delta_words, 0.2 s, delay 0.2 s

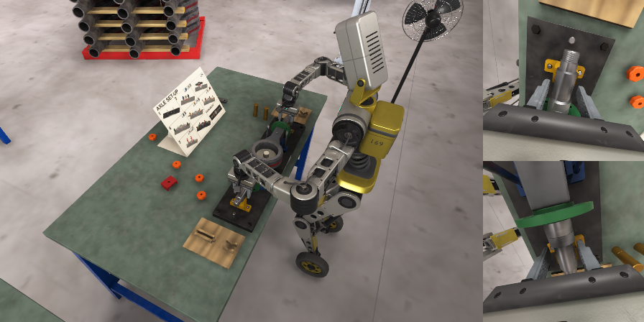R 242 1014 1209, 0 100 0, -90 0 44, 52. L 11 1013 746, 0 100 0, -89 0 45, 52. Base. Camera 1933, 0 74 68, 100 -1 0

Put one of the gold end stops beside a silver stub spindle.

R left 5 up 29 away 7 cw 2 L up 6 tipaway 0 B500500500
